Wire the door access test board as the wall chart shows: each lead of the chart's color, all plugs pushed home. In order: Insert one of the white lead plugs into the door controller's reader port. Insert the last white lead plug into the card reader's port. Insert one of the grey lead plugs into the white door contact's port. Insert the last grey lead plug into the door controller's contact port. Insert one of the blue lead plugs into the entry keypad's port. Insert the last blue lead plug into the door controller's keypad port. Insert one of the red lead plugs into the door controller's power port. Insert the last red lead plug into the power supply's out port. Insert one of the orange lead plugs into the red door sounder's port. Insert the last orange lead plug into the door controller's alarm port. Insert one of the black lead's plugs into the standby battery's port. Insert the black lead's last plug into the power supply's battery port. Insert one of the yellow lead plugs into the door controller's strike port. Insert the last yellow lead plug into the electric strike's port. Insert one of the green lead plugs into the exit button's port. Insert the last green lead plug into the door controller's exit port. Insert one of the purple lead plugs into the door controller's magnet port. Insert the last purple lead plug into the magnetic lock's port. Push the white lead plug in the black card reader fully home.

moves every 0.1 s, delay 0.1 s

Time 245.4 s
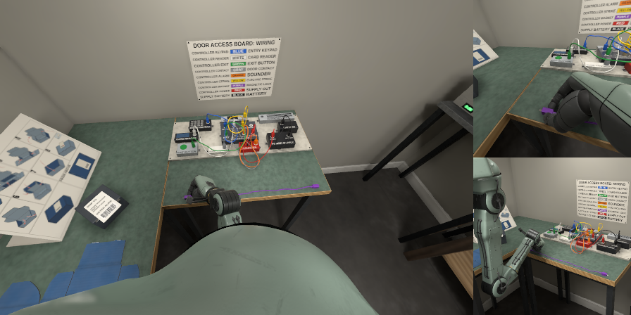C553 R448676331440579492492504600000t521542647i522570648m508552586r487548576e502666228 E514553

Ri502488496m500500496r500500497
Rm500500496r500500497
Rt500514496m500500496r500501497
hold
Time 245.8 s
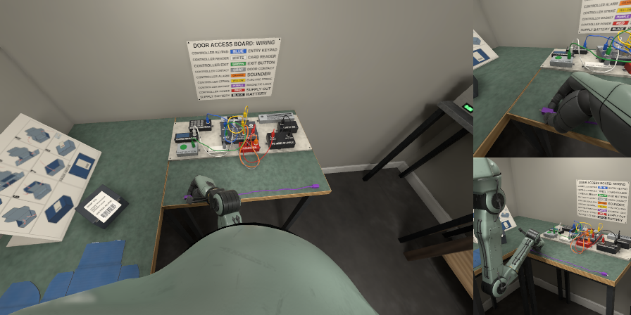C553 R448677331440579492492504600000t521542647i522569648m508552580r487549572e502666228 E514553

Rm500500496r500501497
R500499500
R500493500
R499488500t500511497i502490497m500502498r500501498
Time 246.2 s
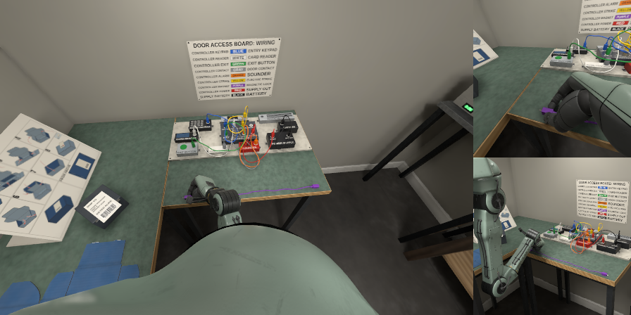C553 R448676331440580492492504600000t521542647i522570648m509552577r487550569e502666228 E514553

R500486500t500505499i501495499
R500489500t500503499i500497499r500502499
R500494500
Rt501505499i501495499
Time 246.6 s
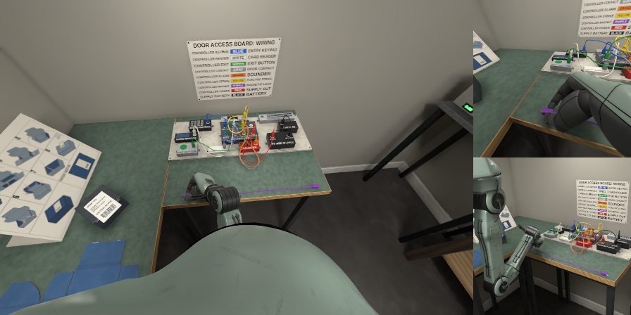C553 R448671331440580492492504600002t520542648i522571649m509554575r487551567e501666230 E514553

Ri501495499
hold
hold
R499490511
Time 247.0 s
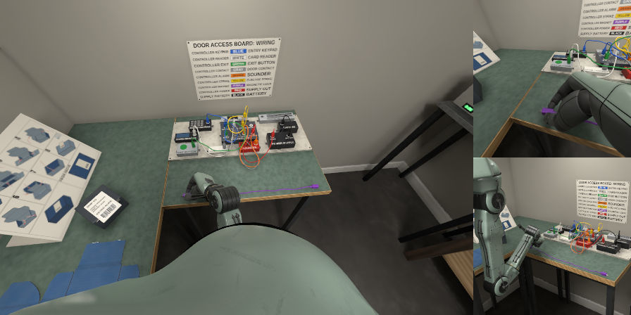C553 R448671331440580492492504600002t520542648i522571649m509554575r487552567e501667230 E514553

R499479522501500498500
R501469524501500492500t501508498i501492498
R504463521501500488500t501506498i500494498
R511463524502500486500t501507498i501492498
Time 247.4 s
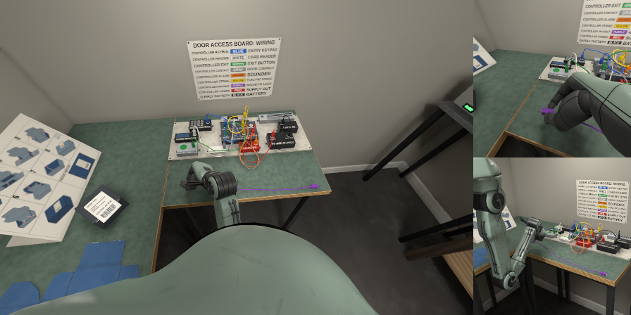C553 R449661339446584493492503600001t520542648i522571649m509554575r487552567e499667243 E514553

R518469530502499484500t501509497i501490497
R523475536502499483500t502512496i502489496
R526482539502500483500t502513496i502487496
R527485539502500484500t502511497i502489496
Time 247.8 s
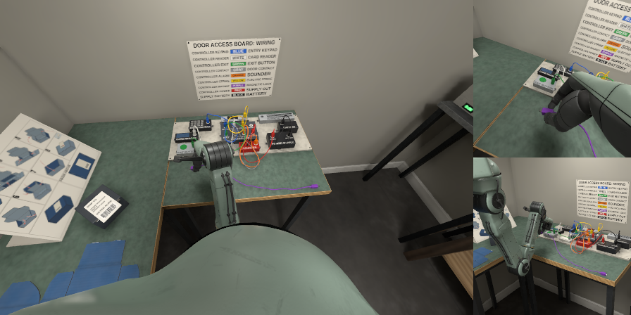C553 R460648355470595496493502600001t520542648i522570649m509554575r487552567e493662276 E514553

R527486539503500484500t502513496i502487496
R527487539503500483500t502515495i502485494
R526488540502500483500t502516495
R526488540503500483500t502517495i503484494
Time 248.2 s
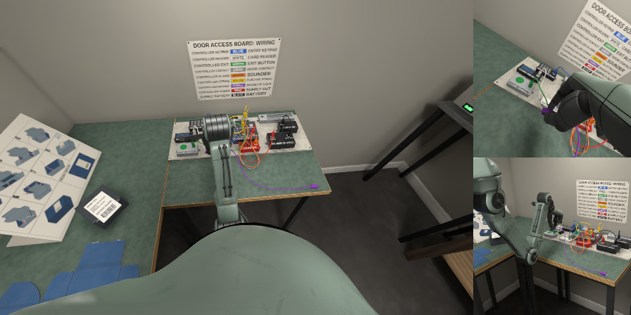C553 R473642373494600498493502600001t521542648i522570649m509554575r487552567e491654293 E514553

R527488540503500483500
R527488540503500484500
R526488539504500484500
R527489539504500483500
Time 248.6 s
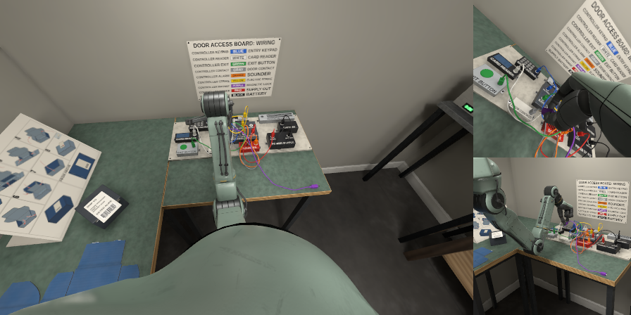C553 R486637390518598501493500600000t521543648i522570649m509554575r487552567e490645305 E514553

R527489540503500483500
R527489540503500483500
R527490540504500483500
R527491540504499483500
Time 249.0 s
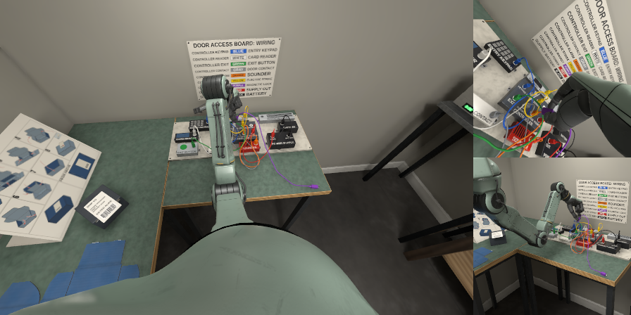C553 R499631408542591504493499600000t521543648i522570649m509554575r487552567e490637315 E514553

R527493540504499484500
R526504538504500484500
R524518536504499483500
R516534526503499483500
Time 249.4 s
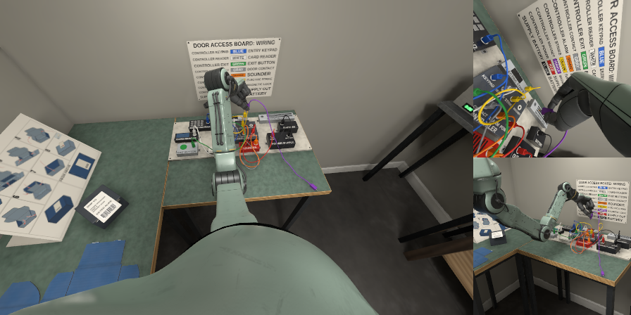C553 R512632425563578506492498600000t521543648i522570649m509554575r487552567e490632320 E514553

R508545514504499484500
R502548507504499486500
R500543503503499489500
R500534501
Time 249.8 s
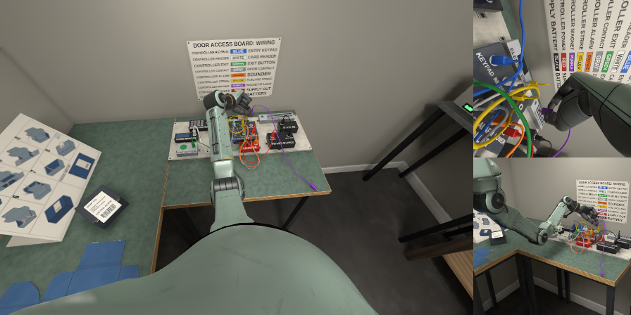C553 R515648429576564508492496600000t521543648i522570649m509554575r487552567e489637315 E514553

R500527500501498498500
R500516500t503515495i502486495
R500508499t503509497i501491497
R499503500500500500500t499506498i500494498
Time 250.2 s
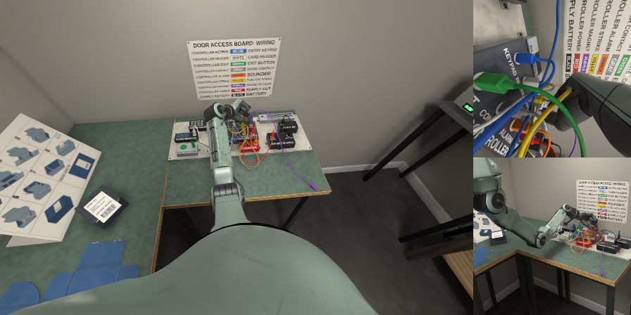C553 R515658429578561510491495599001t521542648i522570649m509554575r487552567e489640311 E514553

hold
R500500500t499507498
hold
hold
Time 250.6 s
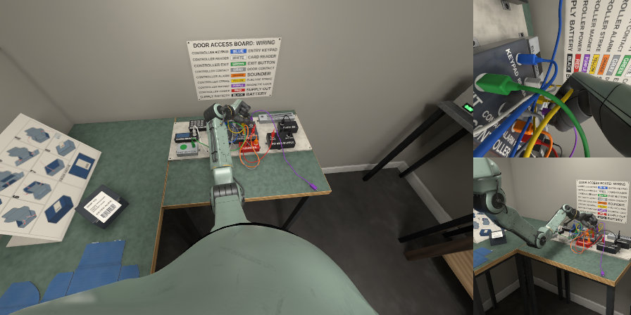C553 R515658429578561510491496599001t520542648i521570649m509554575r487552567e489640311 E514553

R500503499504500500500
R500507498509500499500
R500508498508500499500i501493498
R500507499t500508498i501492498
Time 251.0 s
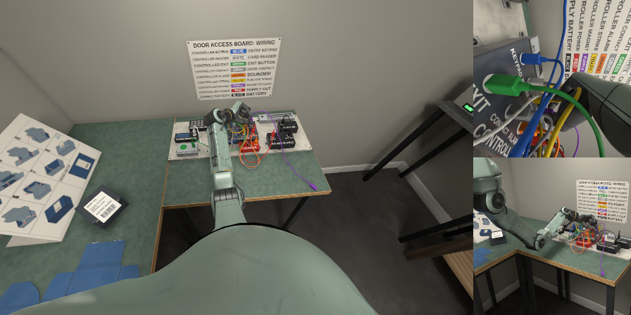C553 R515660429579560515491488599001t520542648i521570649m509554575r487552567e489643308 E514553

R501505500
R501505499i501493498
R501505499t502509497i502491497
R501505499t502511496i502488496
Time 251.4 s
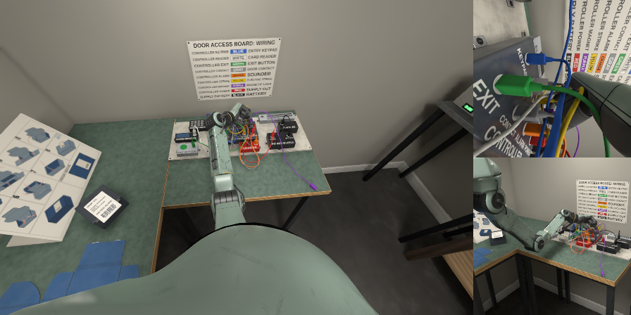C553 R515661429579559516491486599001t518543648i521571650m509554575r487552567e489644307 E514553

Rt502513496i502486495
Rt503514496i503484495
Rt503516495i503482494
Rt503517494i503481493
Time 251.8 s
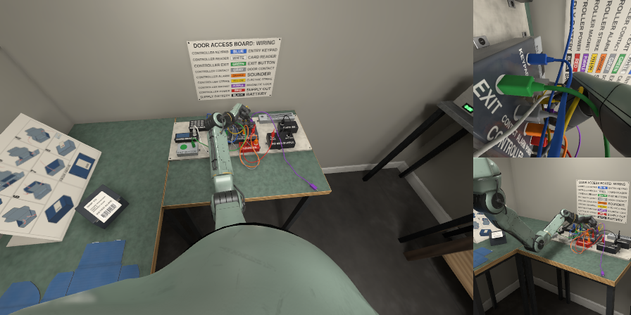C553 R515661429579559516491486599000t518544648i522571650m509554575r487552567e489644307 E514553

Rt503518494i503479492m500500501
R502504500t505524491i505474489
R502505499t505525490
R502506499i505473488
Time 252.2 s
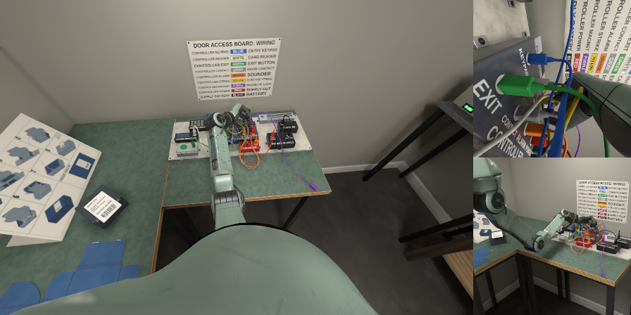C553 R515662429579559516491486599000t518544648i521570650m509554576r487552567e489644307 E514553

R502507499t505525490
R503509499
R503510498
R504512497
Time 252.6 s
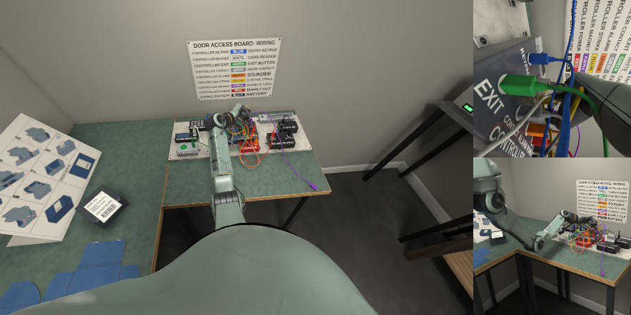C553 R515662429579559517490485598000t518545647i523571650m509554576r487552567e489645306 E514553

R504514497
R505514497
hold
hold
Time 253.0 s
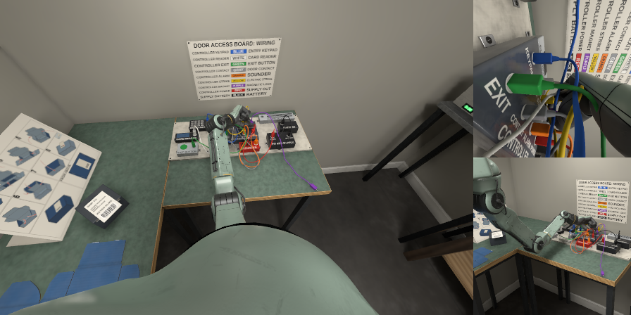C553 R515663429579559517490485598000t518545647i523571650m509554576r487552567e490645306 E514553

R502505499i504473489
R500501500t504515495i502482493m500499503r500499503
R500500501t503500499i501497498m499500505r500498506
R500500500t502491501i499506500m499499511r500497511
Rt502490501i499508501r500497508
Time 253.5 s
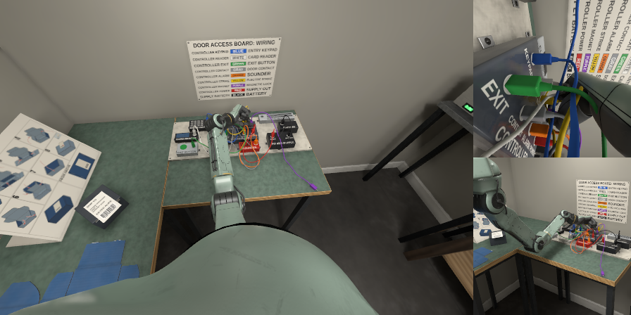C553 R515663429579560516491486599001t518543647i522571649m508554580r487550572e489645306 E514553

Rt501490501i499507501m500499507r500499506
Rt500494501i499503501m500500504
R499498500i499500500m500500502
R495489499i500499500
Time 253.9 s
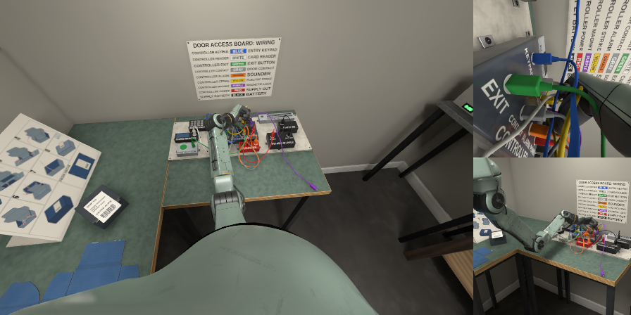C553 R515663429579560516491486599013t520533648i520579650m508552589r487548579e489645306 E514553

R491478497500501500500t500501500
R491466496500504500500t500502500
R494458495499507500500t500503500
R503455489498510501500t500502500
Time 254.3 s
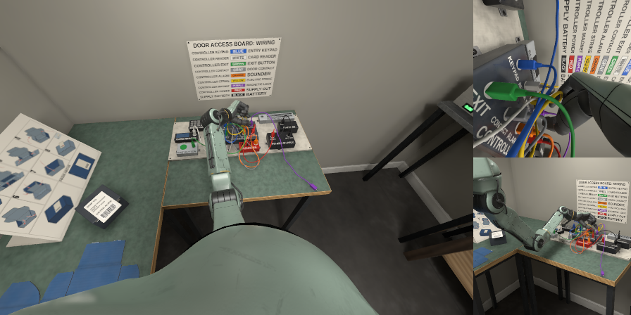C553 R512652427579560513494486599013t520533649i521578650m508553589r487548580e486641310 E514553

R514457482498512501500
R525467474498513501500
R531478466497513500500
R534486462497513500500
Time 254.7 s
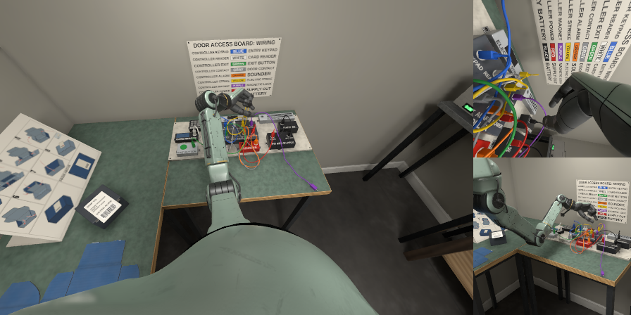C553 R519636417579561498512489599012t520535649i521578650m508553589r487548580e487639312 E514553

R536490461497514500500
R536492461497514500500
R536493461497513500500
R536496461497513500500
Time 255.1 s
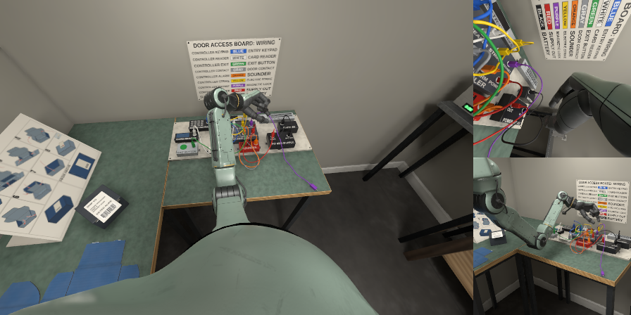C553 R532631402577561483528492596012t520535649i521578650m508553589r487548580e491642310 E514553

R537499461497514500500
R536506461497513501500
R535514462497513500500
R534522464497513500500
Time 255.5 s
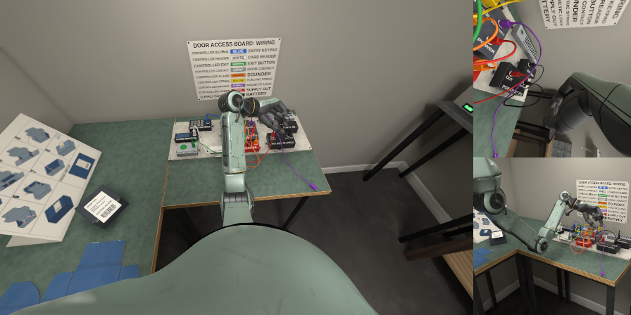C553 R549632381571562465547496588012t520535649i521578650m508553589r487548580e499647304 E514553

R532528466498513500500
R530532468498513500500
R529534469497513500500
R528534470497513500500
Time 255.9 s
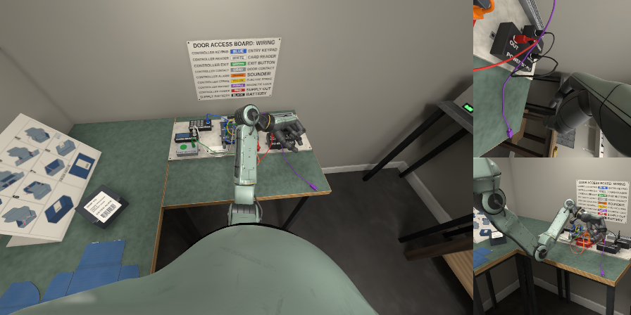C553 R562645366562561450563499577012t520535649i521578650m508553589r487548580e504652296 E514553

R528534471498512501500
R525535474498511501500
R521536478498510500500
R514532484499507500500
